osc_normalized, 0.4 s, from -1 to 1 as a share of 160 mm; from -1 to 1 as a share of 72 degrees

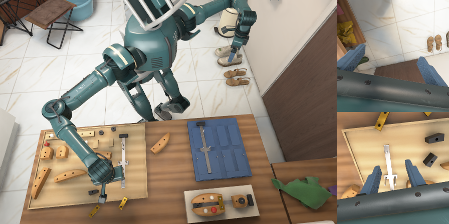R 373 -547 877, 0 0 -100, -52 -85 0, 51. L 317 322 981, -1 0 -100, -39 92 0, 110. Base. Camera 618 -482 1756, -32 34 -89, 70 71 2

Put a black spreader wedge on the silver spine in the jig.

[-0.251, -0.564, -0.140, 0.004, 0.001, 0.026, 0.08, 0.000, 0.000, 0.000, 0.000, 0.000, 0.000, -1.00, 0.000, 0.000, 0.000]
